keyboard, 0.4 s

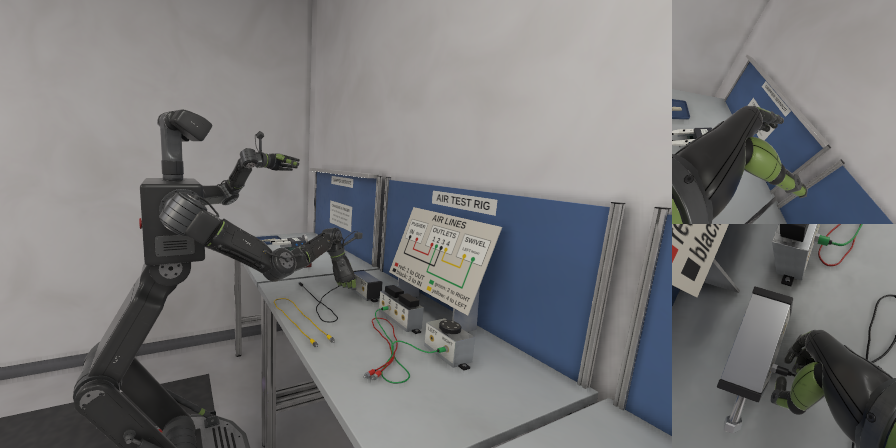R 79 491 1336, 19 74 64, 32 57 -76, 12, tips 18 28 106, 17 67 108, 7 43 73, -10 40 64, -21 39 58. L -175 21 1566, 98 18 11, 10 9 -99, 96, tips 15 12 123, 21 -106 124, 4 -106 125, -13 -107 122, -28 -104 102. Base. Camera 535, 1 18 98, 100 -4 0

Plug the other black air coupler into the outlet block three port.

R> a37 r34 s10 i1 q14 l8 middle 0 0 1 ring 0 0 1 little 0 0 1
